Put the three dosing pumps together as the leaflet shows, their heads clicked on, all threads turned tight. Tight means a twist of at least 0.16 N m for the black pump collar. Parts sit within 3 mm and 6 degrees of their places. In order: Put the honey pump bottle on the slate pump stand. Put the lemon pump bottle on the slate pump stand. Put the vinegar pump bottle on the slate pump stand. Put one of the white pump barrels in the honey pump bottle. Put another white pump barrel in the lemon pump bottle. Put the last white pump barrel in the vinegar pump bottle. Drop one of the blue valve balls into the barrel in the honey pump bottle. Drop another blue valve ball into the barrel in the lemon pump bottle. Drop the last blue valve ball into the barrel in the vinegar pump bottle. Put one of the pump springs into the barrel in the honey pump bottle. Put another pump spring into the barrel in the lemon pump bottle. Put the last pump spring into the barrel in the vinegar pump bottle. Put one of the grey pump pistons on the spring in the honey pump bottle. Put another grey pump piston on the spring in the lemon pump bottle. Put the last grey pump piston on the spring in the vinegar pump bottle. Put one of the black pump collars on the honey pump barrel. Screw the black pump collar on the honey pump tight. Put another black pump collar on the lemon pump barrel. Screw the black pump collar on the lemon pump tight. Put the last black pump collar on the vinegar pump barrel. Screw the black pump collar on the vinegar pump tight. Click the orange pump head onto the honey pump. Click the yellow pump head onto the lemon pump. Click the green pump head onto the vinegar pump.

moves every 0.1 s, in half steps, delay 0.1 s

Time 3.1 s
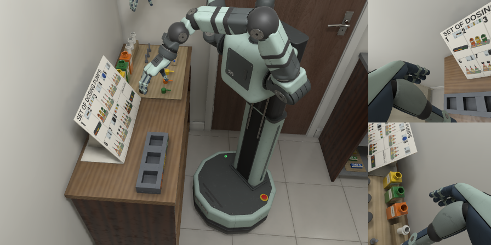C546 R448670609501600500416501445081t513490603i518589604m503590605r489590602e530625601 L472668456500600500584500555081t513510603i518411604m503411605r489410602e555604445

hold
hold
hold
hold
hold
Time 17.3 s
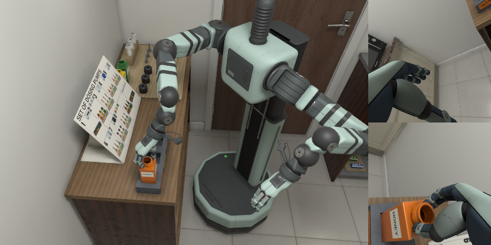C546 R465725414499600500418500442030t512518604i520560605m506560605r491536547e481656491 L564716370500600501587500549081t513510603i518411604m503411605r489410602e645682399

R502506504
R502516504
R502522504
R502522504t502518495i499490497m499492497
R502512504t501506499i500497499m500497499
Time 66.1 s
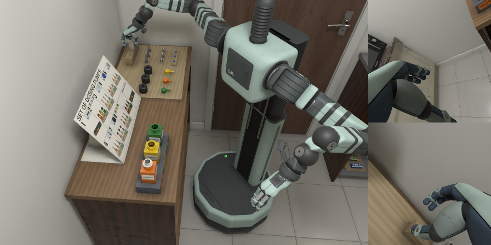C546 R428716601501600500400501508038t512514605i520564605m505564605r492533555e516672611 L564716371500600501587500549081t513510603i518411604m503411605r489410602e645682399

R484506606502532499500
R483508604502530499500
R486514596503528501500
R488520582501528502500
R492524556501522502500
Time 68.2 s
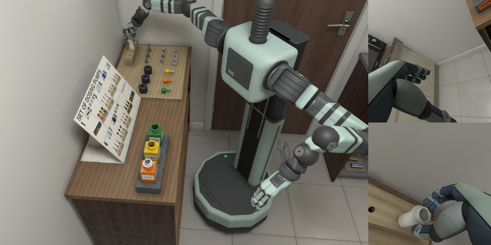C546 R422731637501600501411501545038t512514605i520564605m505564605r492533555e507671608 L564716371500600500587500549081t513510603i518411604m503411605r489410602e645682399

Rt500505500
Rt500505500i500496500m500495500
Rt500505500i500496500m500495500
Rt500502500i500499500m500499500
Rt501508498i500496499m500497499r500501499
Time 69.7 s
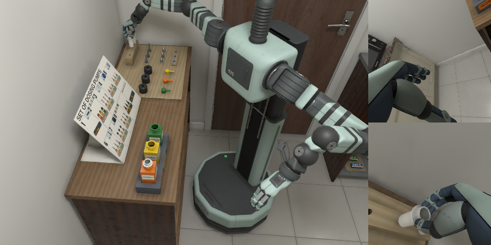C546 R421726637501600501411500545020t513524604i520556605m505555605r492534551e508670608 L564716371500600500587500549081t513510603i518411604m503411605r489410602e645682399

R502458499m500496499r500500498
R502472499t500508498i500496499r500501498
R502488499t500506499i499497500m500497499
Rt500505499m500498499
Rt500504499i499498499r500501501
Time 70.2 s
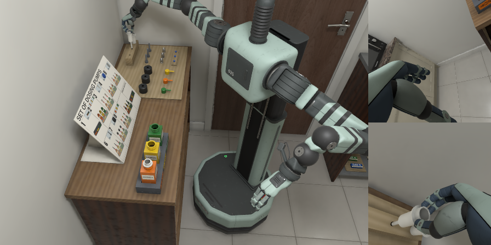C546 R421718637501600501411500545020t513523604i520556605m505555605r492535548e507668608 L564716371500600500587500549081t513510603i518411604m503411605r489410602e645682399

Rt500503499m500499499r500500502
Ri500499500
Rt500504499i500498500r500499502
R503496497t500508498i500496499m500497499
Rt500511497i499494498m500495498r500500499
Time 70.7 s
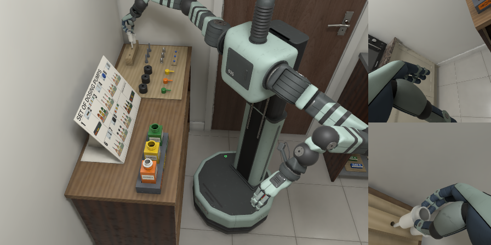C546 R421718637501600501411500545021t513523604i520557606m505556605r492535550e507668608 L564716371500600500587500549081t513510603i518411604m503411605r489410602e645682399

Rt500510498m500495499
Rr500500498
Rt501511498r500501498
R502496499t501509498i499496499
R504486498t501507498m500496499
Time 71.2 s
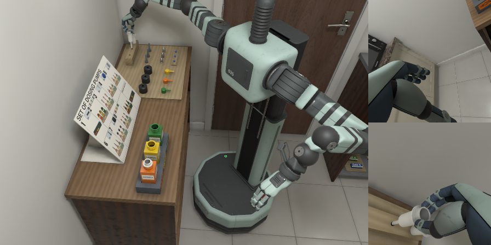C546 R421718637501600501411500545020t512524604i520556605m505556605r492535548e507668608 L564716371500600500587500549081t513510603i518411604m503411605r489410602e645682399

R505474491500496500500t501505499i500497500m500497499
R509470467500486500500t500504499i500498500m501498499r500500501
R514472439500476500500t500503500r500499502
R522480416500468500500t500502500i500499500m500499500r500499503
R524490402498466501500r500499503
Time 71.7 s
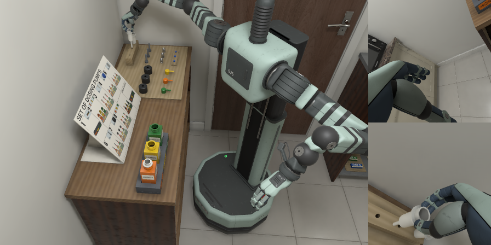C546 R424712627501600501406500533021t512523605i520556605m506556605r492535549e510669609 L564716371500600500587500549081t513510603i518411604m503411605r489410602e645682399

R523496395497464499500t500502499
R524498393499464498500m500499499r500500502e523494507
R523498394499464498500r500500502e518490505
R524498393497464499500i499500500e512498503
R523496394497464499500t500503499i499499499m500499500e497506499
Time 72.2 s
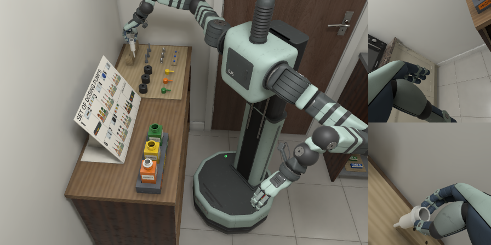C546 R430711599501600502400501500022t512522604i520557606m505556605r492535553e517669611 L564716371500600500587500549081t513510603i518411604m503411605r489410602e645682399

R523496394497466499500t501506499i499498499m500498500e492510497
R521494394498466501500t501508498i500496499m500497499r500500498
R521492394500464500500t501511497i500494498m500495498
R523492395499464498500t501511497m500494498r500500498
R523490395497464499500i499494499r500500498
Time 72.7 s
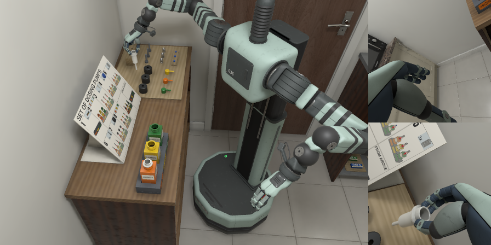C546 R437710569501600502406501467020t513524604i520556605m505556605r492535551e514670610 L564716371500600500587500549081t513510603i518411604m503411605r489410602e645681399

R522488396497466499500i499495499r500500498
R522486396499466498500r500500498
R523486395500464500500t500509498m500496499r500501498
R523486395498464501500t500508498i499496499r500501498
R523484395497466499500t500507499m500497499
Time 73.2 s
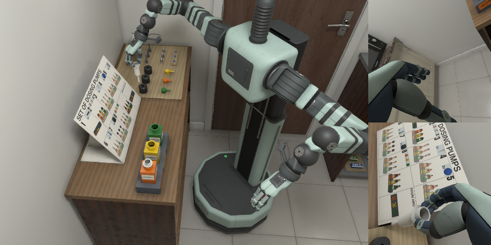C546 R443707540501600502422502437020t513524604i520556605m505555605r492535549e502668606 L564716371500600501587500549081t513510603i518411604m503411605r489410602e645681399

R522482396499466498500t501506499i499497499
R522482398499466498500t501505499
R522482398498466501500t500504499i500498500m500498499r500500501
R524480397498466501500r500500502
R524478397497466499500i500498500m500499500e440482435
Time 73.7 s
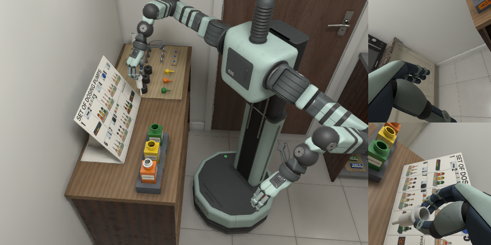C546 R449703511501600501447502415021t513523605i520556605m505555605r492536548e485662594 L564716371500600501587500549081t513510603i518411604m503411605r489410602e645681399

R524478397499466498500t500503499r500499502
R522480398500466500500r500499502
R522478398498468501500t500502500i499499500r500499502
R525480399497468499500r500500502
R525480399497466499500t500504499i499498499m500498499
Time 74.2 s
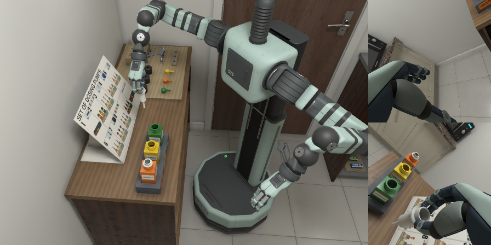C546 R455697483502600501476502403021t513522605i520557606m505556605r492534551e470655573 L564716371500600501587500549081t513510603i518411604m503411605r489410602e645682399

R525480399498468501500t500504499i500498499m500499499e472482403
R525482399498468501500t500503499e478486398
R525484399497468499500t500504499e487486396
R525488399497466499500t501508498i499496499m500496499r500500499e495484395
R525494403498466501500t501511498i499495499m500495499r500500498e503486394
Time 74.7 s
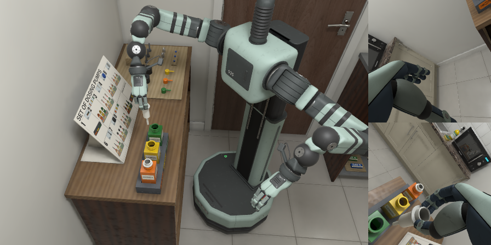C546 R462692454503600501508501400021t513523604i520556605m505556605r492535552e464650546 L564716370500600501587500549081t513510603i518411604m503411605r489410602e645682399

R522506418498470501500t501511497m500495498
R516518438498476501500r500500498
R509524467498486501500t500508498m500496498r500500498
R503524492498494501500t500506499i500496499m500497499
R500516504r500501498
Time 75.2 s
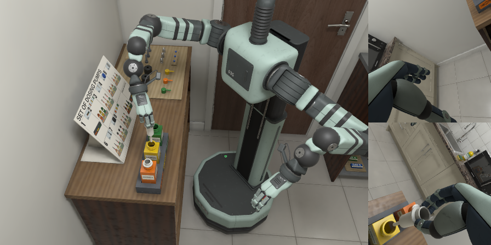C546 R467696436502600501530500404020t513524604i520556605m505556605r492535549e466648525 L564716370500600501587500549081t513510603i518411604m503411605r489410602e645682399

Rt500506499
Rt500505499i499497500r500501500
Rt500504499i499498500m500498500r500500501
Rt500503499m500499500r500499502
Rt500502499i500499499r500499502
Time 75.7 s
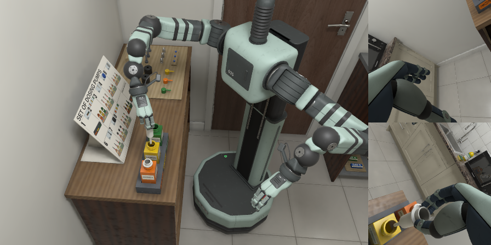C546 R467698436502600501530500405021t513523605i520556606m505556605r492536548e465650525 L564716370500600501587500549081t513510603i518411604m503411605r489410602e645682399

R501498506r500499503
R499498507t500502500m500499500
R499498507t500506499i499497500m500498499
Rt501510498i499495499m500496498
Rt501511497m500495498r500500498
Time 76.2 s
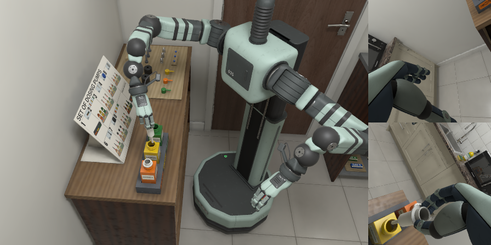C546 R466698437502600500530500405021t513523604i520557605m505556605r492534552e465650525 L564716371500600501587500549081t513510603i518411604m503411605r489410602e645682399

Rt501509498m500496499
R502506504t500506498i500497499m500497499
R502520504500500504500t500505499r500501498
R502538504m500498499
R502550504499500503500t500506499
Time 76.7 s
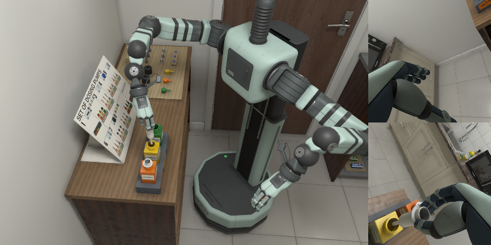C546 R467701437500600501530501405020t513523604i520556605m505555605r492535549e465651526 L564716370500600501587500549081t513510603i518411604m503411605r489410602e645682399

R500558504t501507498m500497499
R501562502e495540498
R501562502e495542498
R501558502t500508498i499496499m500496499e497538497
R502550504t500510498i499495499m500495499r500501499
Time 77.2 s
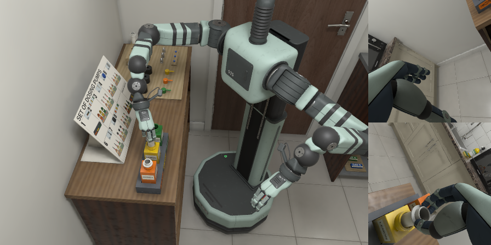C546 R467718437500600500530500405020t513524604i520556605m505556605r492535548e463660526 L564716370500600501587500549081t513510603i518411604m503411605r489410602e645682399

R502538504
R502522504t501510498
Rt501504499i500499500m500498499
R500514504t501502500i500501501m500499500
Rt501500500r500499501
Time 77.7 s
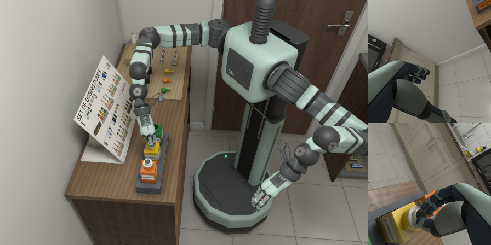C546 R467723437499600499530500405012t513528603i520553604m505554605r492536547e463664526 L565716371500600501587500549081t513510603i518411604m503411605r489410602e645682399

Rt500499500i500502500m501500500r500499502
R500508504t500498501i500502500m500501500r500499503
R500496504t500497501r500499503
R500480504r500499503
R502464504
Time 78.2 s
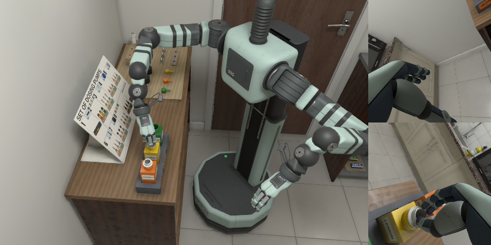C546 R467723437500600500530500405015t513527604i520555605m505554605r492535551e463664526 L564716370500600501587500549081t513510603i518411604m503411605r489410602e645682399

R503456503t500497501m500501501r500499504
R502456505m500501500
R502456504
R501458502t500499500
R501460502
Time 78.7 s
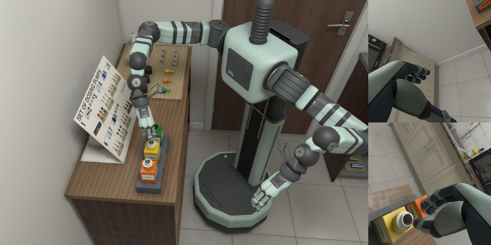C546 R467711437500600500530500405019t513523605i520555605m505555605r492534555e463657526 L564716371500600501587500549081t513510603i518411604m503411605r489410602e645682399

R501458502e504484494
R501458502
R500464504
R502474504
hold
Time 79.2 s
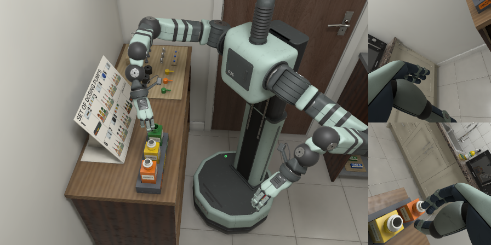C546 R466701437500600500530500405020t512523605i520555605m505555605r492534555e464652526 L564716370500600501587500549081t513510603i518411604m503411605r489410602e645682399

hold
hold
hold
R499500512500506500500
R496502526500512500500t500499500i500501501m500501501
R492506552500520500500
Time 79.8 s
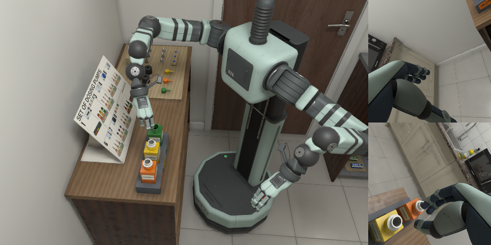C546 R466701438500600500527501404020t512523605i520555605m505555605r492534555e465651527 L564716370500600501587500549081t513510603i518411604m503411605r489410602e645682399

R487510578500528500500t500498500i500502500m500502500
R482512598498532501500e494526599
R482512607498534501500
R481510609500536500500t500499500i500501500m500501500
R480508607501536497500t500499500i500502500m500501500
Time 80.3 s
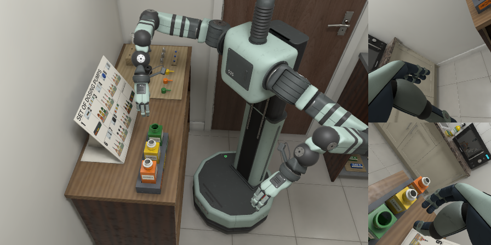C546 R462704462499600500499500400024t512521605i520557605m505557605r492534555e463656549 L564716371500600501587500549081t513510603i518411604m503411605r489410602e645682399

R480506607501534497500m500501500
R480504607500534500500t500499500m500501500
R480504607500536500500t500498500i500501500m500501500
R480502607500536500500m500501500
R480500607502534499500i500501500m500502500
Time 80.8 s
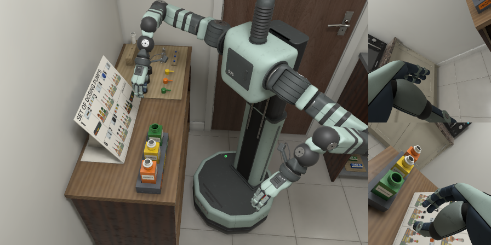C546 R455706491500600500465500406027t512520605i520559605m505559605r492534555e472659577 L564716371500600501587500549081t513510603i518411604m503411605r489410602e645682399

R478498608502534499500i500501500
R480498607502536499500t501499500i500501500
R480498607500536500500t501498500i500501500m500501500
R480498607500536500500i500501500m500501500
R480496607500536500500i500501500m500501500
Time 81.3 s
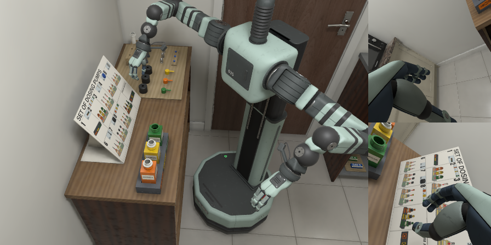C546 R449705520500600500436500424031t513518605i520561605m505561605r492534555e489663597 L564716371500600501587500549081t513510603i518411604m503411605r489410602e645682399

R479496606502536499500t500499500i500501500m500501500e557516538
R479496606502536499500t500499500i500502500m500501500e556510532
R480496607502536499500m500501500e552506527
R480496607500536500500t500499500m500501500e554498524 Le500502500
R482496607501536502500t500499500i500501500m500501500e554484522 Le500504500
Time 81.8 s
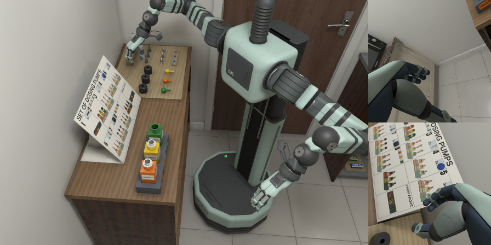C546 R443704550501600500413501450034t513517605i520563605m505562605r492534555e505668607 L564716371500600501587500549081t513510603i518411604m503411605r489410602e645682399

R482496607503536501500t500498500m500501500e552474518
R479496606501536502500i500501500m500501500e544468511
R479496606500536500500i500501500m500501500e537476510
R482498607502538499500t500499500i500501500m500501500
R482500607502538499500m500501500
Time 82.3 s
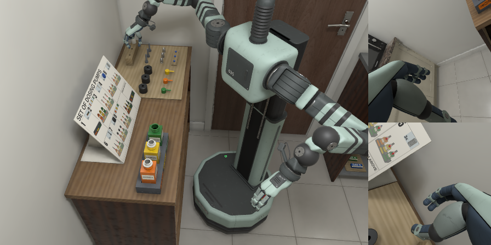C546 R437704579501600500402501483037t513515605i520564605m505564605r492534555e518662611 L564716371500600501587500549081t513510603i518411604m503411605r489410602e645682399

R481502605501536502500
R481504605501536502500
R484506606502538499500
R483510604502536499500
R482512602503536501500
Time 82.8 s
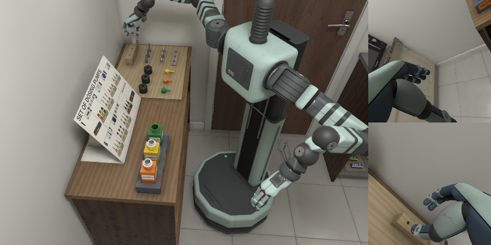C546 R431705608501600500402501518038t513515605i520564605m505565605r492534555e519661612 L564716371500600500587500549081t513510603i518411604m503411605r489410602e645682399

R483514604501536502500
R485520603501538502500
R487524602502538499500
R486532601502536499500
R485540594503534501500
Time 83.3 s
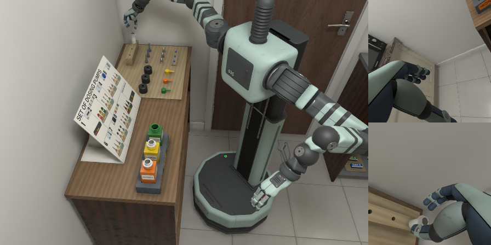C546 R426711637502600500414501551038t513514605i520564605m505565605r492534555e512661610 L564716371500600500587500549081t513510603i518411604m503411605r489410602e645682399

R488548580503532501500
R492552561503528501500
R495544533503518501500
R499530512
R501514502
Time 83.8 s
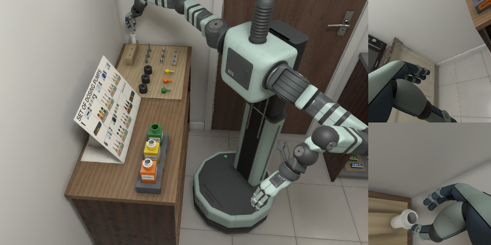C546 R423724653502600501429501570038t513514605i520564605m505565605r492534555e499664604 L564716371500600500587500549081t513510603i518411604m503411605r489410602e645682399

hold
hold
hold
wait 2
R503498497
R504498494
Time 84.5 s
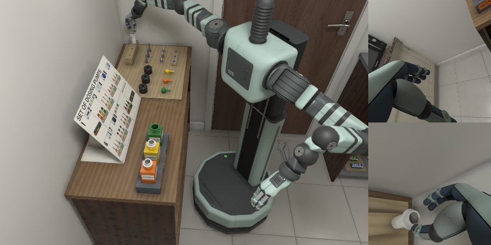C546 R423725654501600501429500570038t513514605i520564605m505565605r492534555e498665604 L564716371500600500587500549081t513510603i518411604m503411605r489410602e645682399

hold
hold
hold
R502512499
R502526499
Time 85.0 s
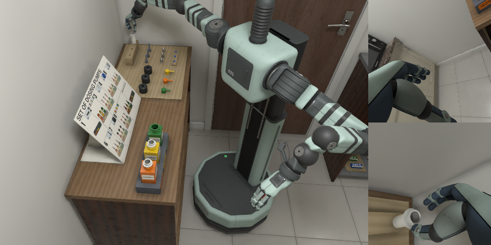C546 R423725653501600501429500570038t513514605i520564605m505565605r492534555e499665604 L564716371500600500587500549081t513510603i518411604m503411605r489410602e645682399

R502528499
R502524499
R502514499
hold
hold
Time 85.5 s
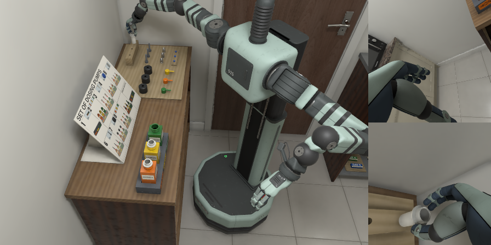C546 R423732653501600501429500570038t513514605i520564605m505565605r492534555e498666604 L564716371500600500587500549081t513510603i518411604m503411605r489410602e645682399

Rt500502500i500499500m500498500
Rt500505500i500495500m500495500
Rt500505500m500495500
Rt500505500i500495500m500495500
Rt500504500i500495500m500495500
Rt500501500i500499500m500499500
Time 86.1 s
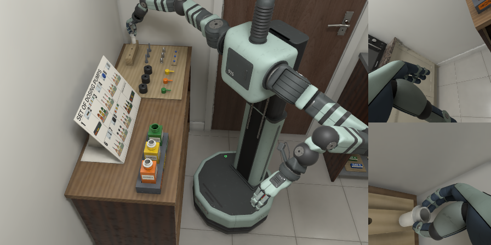C546 R423732653501600501429500570027t513520605i520559605m505559605r492534555e499666604 L564716371500600500587500549081t513510603i518411604m503411605r489410602e645682399

Rt500507498i500497499m500496498r500500499
Rt500502500i500498500m500498500r500500501
Rt500505499m500497499r499500500
Rt501510498i499495499m500494499r500501498
R503496501t501516495i499493498m500492497r500500497
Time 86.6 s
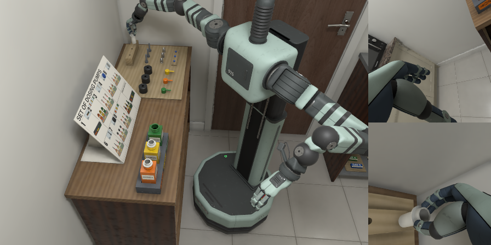C546 R423732653501600501429500570022t513522604i520556605m505556605r491534555e499666604 L564716371500600500587500549081t513510603i518411604m503411605r489410602e645682399

R502484499t501514496
R502470499r500500498
R502456499t501511497m500493498r500500498
R502448499t501510498i499495499m500494499r500500498
R504454498t500509498m500495499r500500498
